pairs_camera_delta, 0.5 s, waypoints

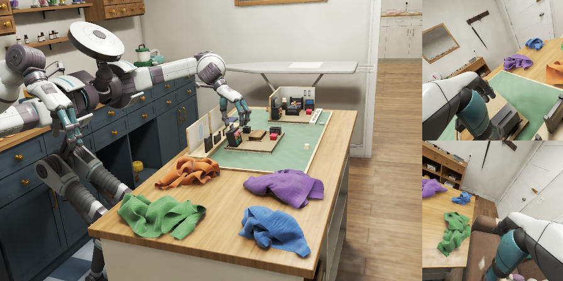R -427 -11 1207, 8 94 34, 68 20 -71, 119, tips 21 -14 152, 30 130 154, 6 130 155. L 105 -81 1799, 16 97 17, -73 1 68, 70, tips 21 -11 153, 33 -101 155, 9 -100 155. Base. Camera 670, -7 -94 -34

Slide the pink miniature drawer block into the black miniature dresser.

R: position x=+0 y=+1 z=+0 rotation rx=+0.0 ry=+0.0 rz=-0.1 thumb thumb_x=+0 thumb_y=+0 thumb_z=+0 middle middle_x=+0 middle_y=+0 middle_z=+0 | L: position x=-19 y=+3 z=-6 rotation rx=-0.7 ry=-15.8 rz=-10.0 grip=-6 thumb thumb_x=+0 thumb_y=-4 thumb_z=+0 index index_x=+0 index_y=+0 index_z=+0 middle middle_x=+0 middle_y=+0 middle_z=-1 | base forward=+0 left=+0 turn_left=+0.0
